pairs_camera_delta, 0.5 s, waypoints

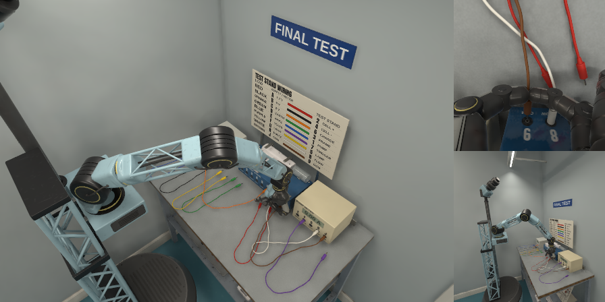R 246 291 1547, 5 71 70, -65 -51 57, 0, tips 0 -13 158, 30 109 170, 0 8 161, -30 96 176. Camera 1326, -4 -72 -69

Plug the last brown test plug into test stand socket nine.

position x=+1 y=+0 z=+2 rotation rx=+0.4 ry=+0.2 rz=-0.2 thumb thumb_x=+0 thumb_y=+6 thumb_z=-4 index index_x=+0 index_y=-1 index_z=+0 middle middle_x=+0 middle_y=-9 middle_z=-5 ring ring_x=+0 ring_y=+0 ring_z=+0
